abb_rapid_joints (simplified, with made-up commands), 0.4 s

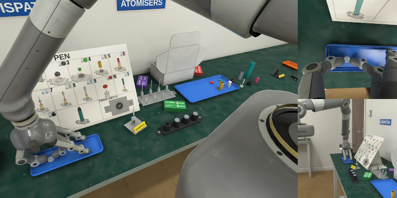R joints 0 73 36 89 131 -51 6, 572 237 812, -2 -7 -100, -26 -96 7, 11, tips 0 -19 158, 30 115 165, 0 15 160, -30 113 167. Torso joints 907. Camera 111 259 1354, 55 -56 -61, -68 -73 6
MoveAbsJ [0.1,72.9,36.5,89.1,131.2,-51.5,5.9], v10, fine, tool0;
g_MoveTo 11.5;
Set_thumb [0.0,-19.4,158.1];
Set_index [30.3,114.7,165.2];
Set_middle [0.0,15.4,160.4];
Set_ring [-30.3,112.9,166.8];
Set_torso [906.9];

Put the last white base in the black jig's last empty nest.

MoveAbsJ [1.9,67.6,38.7,92.5,134.6,-54.2,5.7], v150, fine, tool0;
g_MoveTo 0.0;
Set_thumb [0.0,-17.1,157.2];
Set_index [30.3,110.8,167.7];
Set_middle [0.0,11.9,159.1];
Set_ring [-30.3,110.7,168.1];
